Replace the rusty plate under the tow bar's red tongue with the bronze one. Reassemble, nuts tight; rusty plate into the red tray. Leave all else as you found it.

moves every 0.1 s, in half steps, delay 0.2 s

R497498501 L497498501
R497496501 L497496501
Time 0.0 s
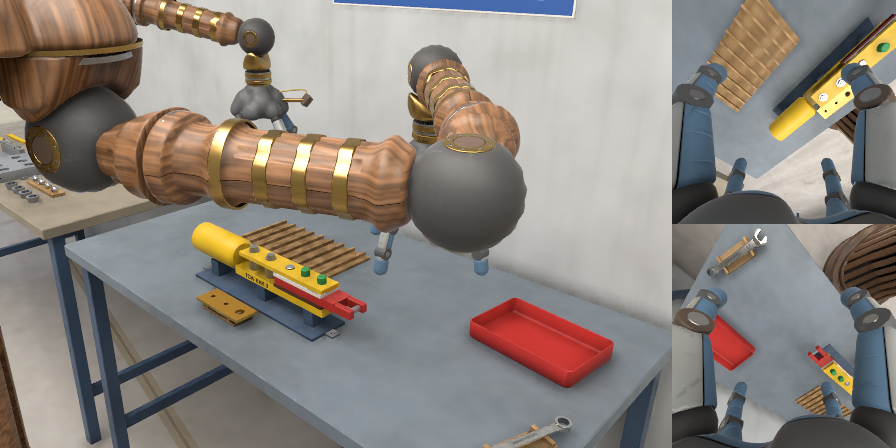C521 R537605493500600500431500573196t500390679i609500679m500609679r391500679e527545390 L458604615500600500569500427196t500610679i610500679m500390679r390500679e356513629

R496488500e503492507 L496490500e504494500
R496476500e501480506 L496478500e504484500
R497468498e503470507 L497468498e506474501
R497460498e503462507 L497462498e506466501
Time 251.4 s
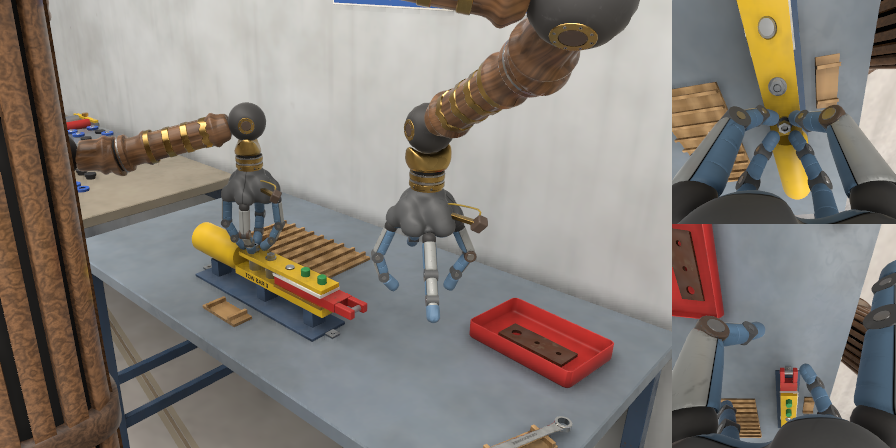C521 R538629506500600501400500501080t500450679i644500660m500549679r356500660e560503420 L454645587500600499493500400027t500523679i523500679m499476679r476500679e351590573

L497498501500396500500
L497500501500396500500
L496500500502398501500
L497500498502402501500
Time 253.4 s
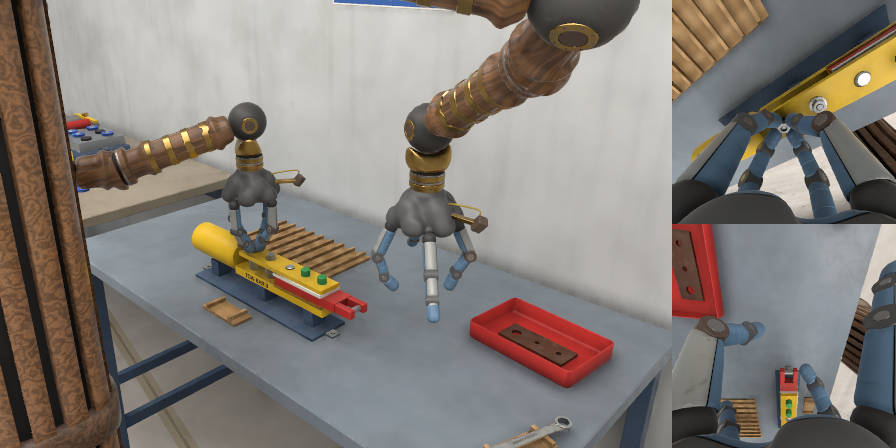C521 R538629506500600501400500501080t500450679i644500660m500549679r356500660e560503420 L454645587500600501569501428015t500516680i517499680m500482679r482501680e354593565

L496500502500608500500t500488493
L497498501498606499500m499518490r520498489
L497498501498606499500i481502489
L497498501498606499500r520497489
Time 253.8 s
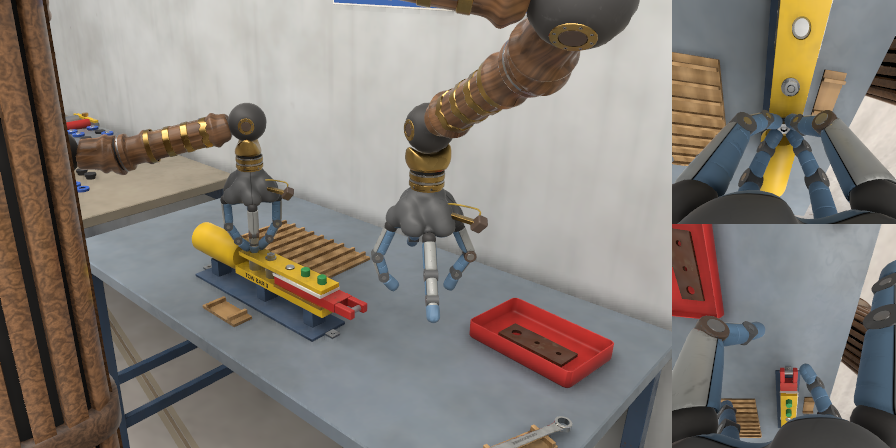C521 R538629506500600501400500501080t500450679i644500660m500549679r356500660e560503420 L454645587500600501504501400012t500515679i516498679m501484678r484502679e350588580

L497498501498606499500
L497498501498598499500
L497498501498588499500
L497498501500586500500e516452556
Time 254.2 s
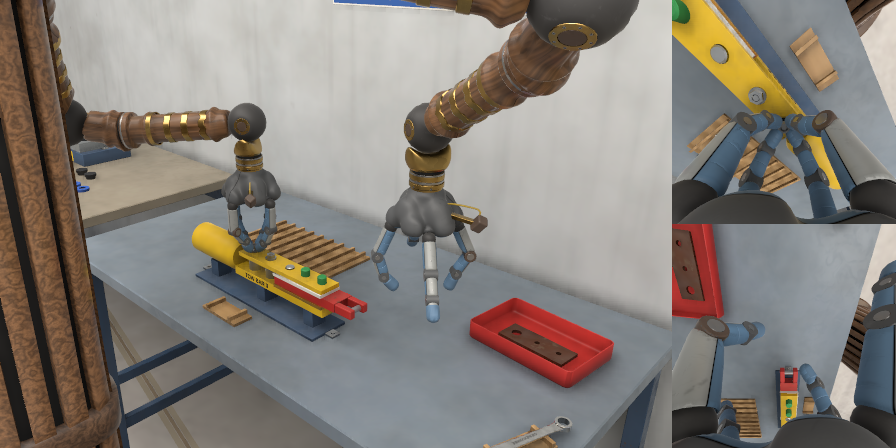C521 R538629506500600500400500501080t500450679i644500660m500549679r356500660e560503420 L454645587500600500429500429012t500516679i516498679m501484678r484502679e350575601

L497498501500594500500
L497500501498602499500i481503489m498517491r520496488
L497500501497606501500
L497498501499608502500
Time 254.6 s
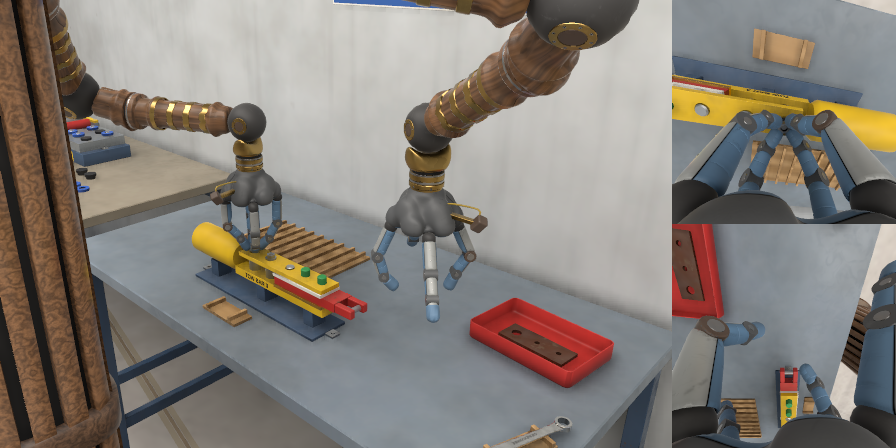C521 R538629506500600500400500501080t500450679i644500660m500549679r356500660e560503420 L454645587500600501400500492012t500516679i516499679m501484678r484502679e354563616

L497498501500608500500
L497500501498606499500
L497500501498606499500
L497498501500606500500
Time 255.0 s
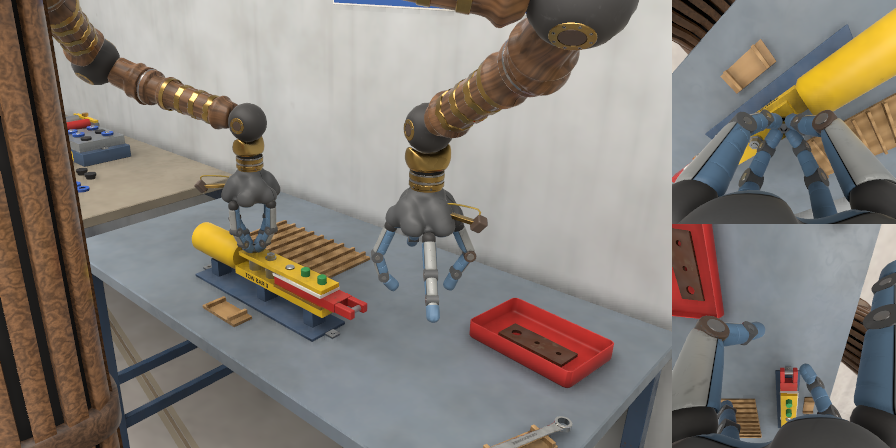C521 R538629506500600500400500501080t500450679i644500660m500549679r356500660e560503420 L454645587500600500434500575012t500516679i516499679m501484679r484502679e366541632

L497498501500606500500
L497500501500608500500
L497500501500608500500
L497498501500606500500
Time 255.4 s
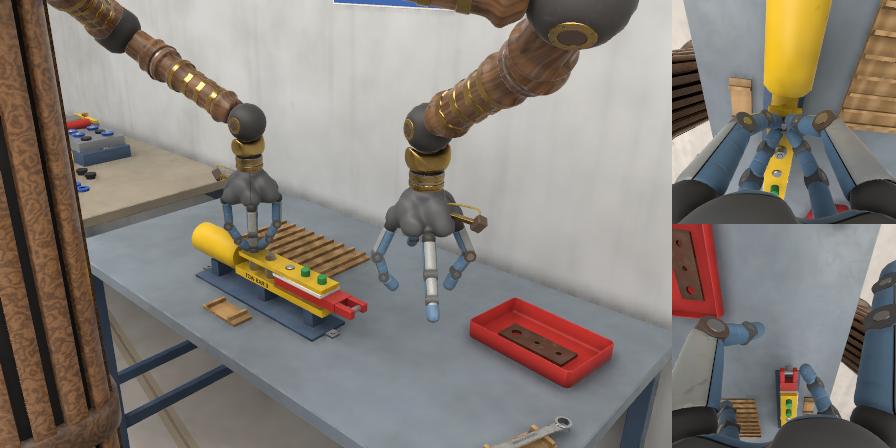C521 R538629506500600500400500501080t500450679i644500660m500549679r356500660e560503420 L454645587500600500500500600012t500516679i516499679m501484679r484501679e375529638

L497498501500606500500
L497500501500606500500
L497500501500606500500
L497498501500608500500i480504489m497517490r519496489
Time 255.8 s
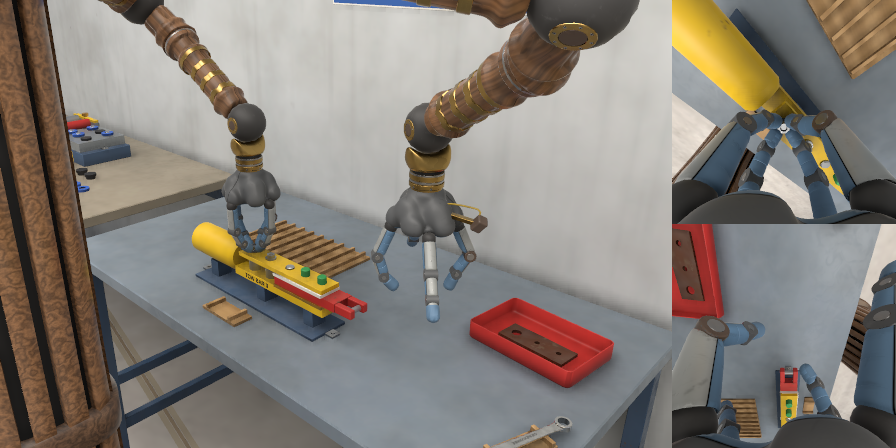C521 R538629506500600500400500501080t500450679i644500660m500549679r356500660e560503420 L454645587500600501574500568012t500516679i516499679m501484679r484501679e390513641

L497500501499608502500
L497500501499604502500
L497498501500598500500
L497498501500588500500e538472486
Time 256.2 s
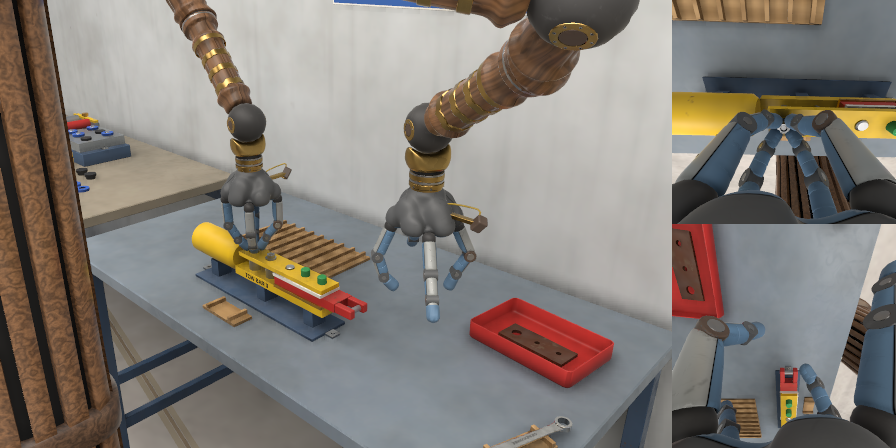C521 R538629506500600500400500501080t500450679i644500660m500549679r356500660e560503420 L454645587500600500598500481012t500516679i516499679m501484679r484501679e410495638

L497500501500554500500
hold
hold
hold
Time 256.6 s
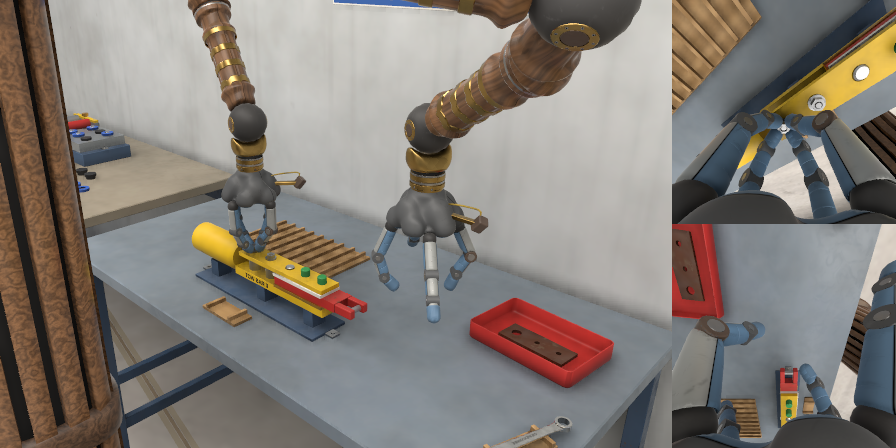C521 R538629506500600501400500501080t500450679i644500660m500549679r356500660e560503420 L454645587500600500576501434012t500516679i516499679m501484679r484501680e416491636

L497500501498496499500t500491495i485503491m497513492r515497491
L497500501498494499500t500497499i495501498m499505498r505499498
L497498501500494500500t500501500i501500500m500499500r499500500
L496498500500488500500t500501500i501500500m500499500r499500500
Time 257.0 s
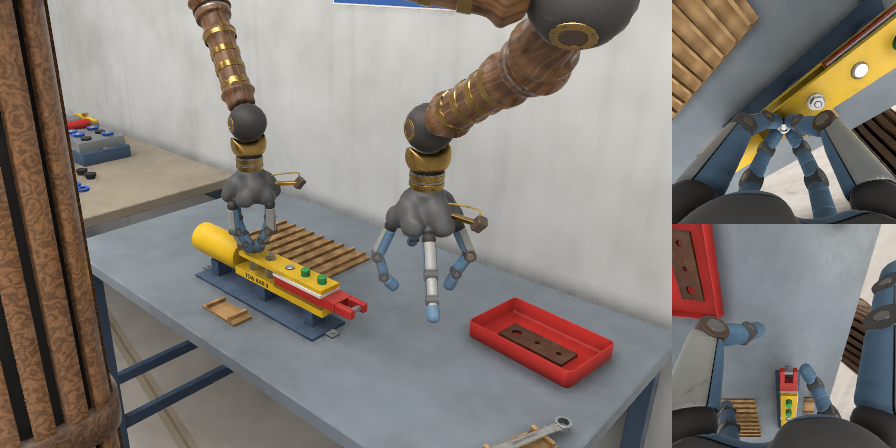C521 R538629506500600501400500501080t500450679i644500660m500549679r356500660e560503420 L454645587500600500576500435012t500516679i516499679m501484679r484501680e415492636

L496500500501452498500t500502499i502500499m500498499r499500499
L496500500501412498500t500502499i502500499m500498499r498500499
L496500500500396500500t500506500i507500500m499495500r494500500
L496500500500392500500t500505500i506501500m499495499r494500499
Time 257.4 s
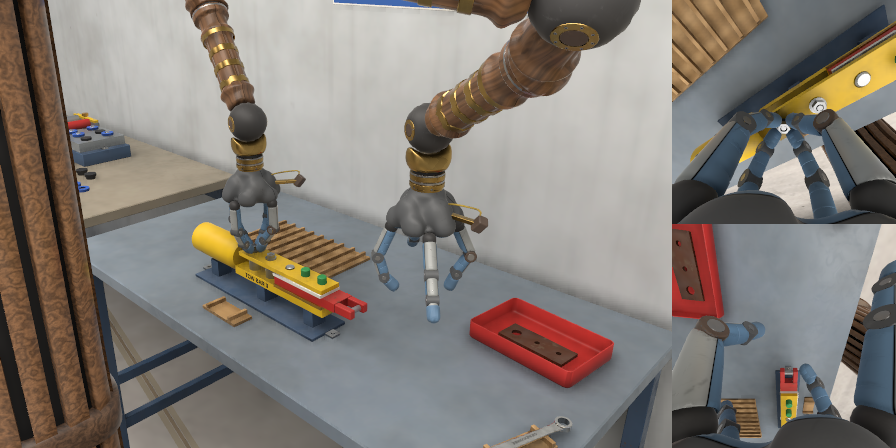C521 R539629506500600501400500501080t500450679i644500660m500549679r356500660e560503420 L454645587500600500591500459018t500518679i517499679m501481679r482501680e407498639

L497500501500392500500m499496500r496499499
L498500499501394498500m499499500
L497500498501394498500r500499500
L497500498500394500500
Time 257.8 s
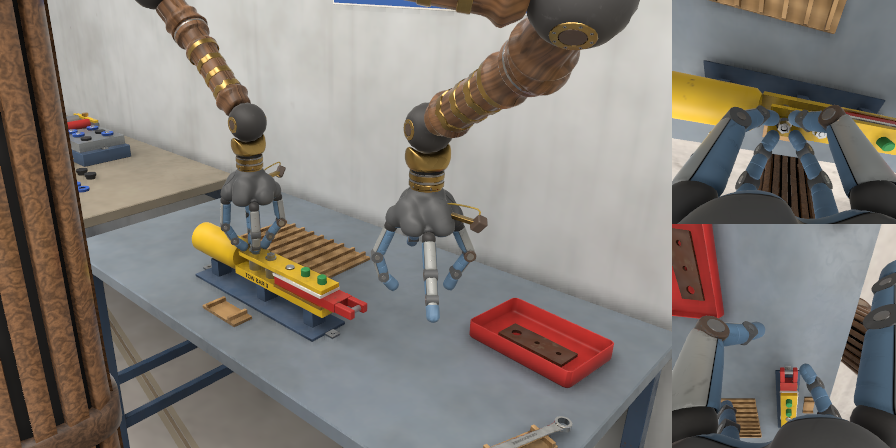C521 R538629506500600501400500501080t500450679i644500660m500549679r356500660e560503420 L454645587500600500595501530027t500523679i523500679m500477678r477501679e394509641

L497500501500394500500
L497500501502394501500
L498500499502394501500
L498500499501394498500
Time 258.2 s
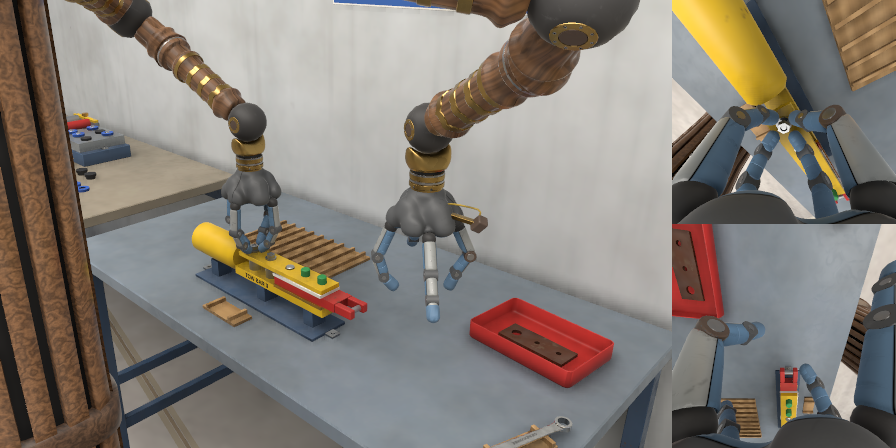C521 R538629506500600501400500501080t500450679i644500660m500549679r356500660e560503420 L454645587500600499543501590027t500523679i524500679m500477679r476500679e379525639

L498500499501394498500
L497500498500394500500
L497500498502394501500
L498500499502394501500
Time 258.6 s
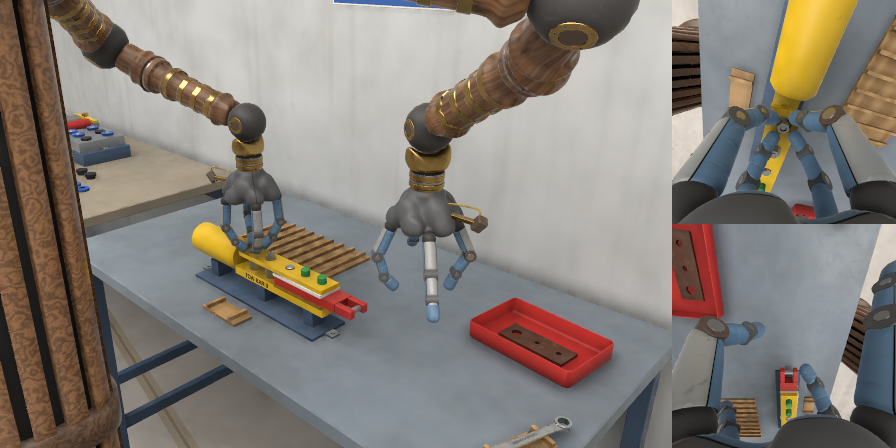C521 R538629506500600501400500501080t500450679i644500660m500549679r356500660e560503420 L454645587500600499463501593027t500523679i524500679m500477679r476500679e365542632

L498500499502394501500
L498500499503392499500
L498500499501392498500
L498500499500394500500
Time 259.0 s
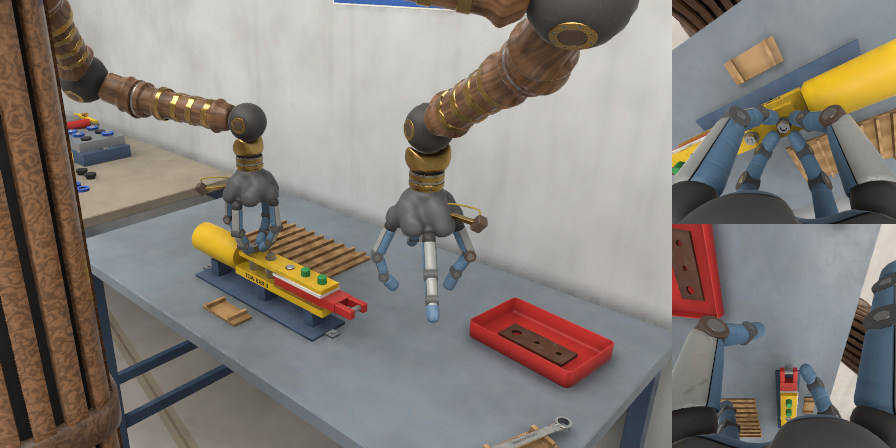C521 R538629506500600501400500501080t500450679i644500660m500549679r356500660e560503420 L454645587499600499403500526027t500523679i524500679m500477679r476500679e354563615

L498500499502394501500
L498500499502394501500
L498500499502394501500
L497500498502394501500
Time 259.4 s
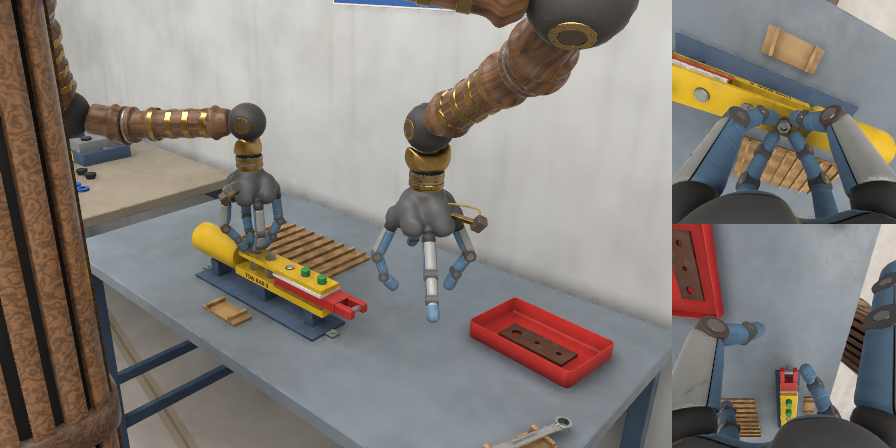C521 R538629506500600501400500501080t500450679i644500660m500549679r356500660e560503420 L454645587500600499411500455027t500523679i524500679m500477679r477500679e350575600

L497500498503394499500
L497500501503394499500
L497500501502394501500
L497500498502394501500
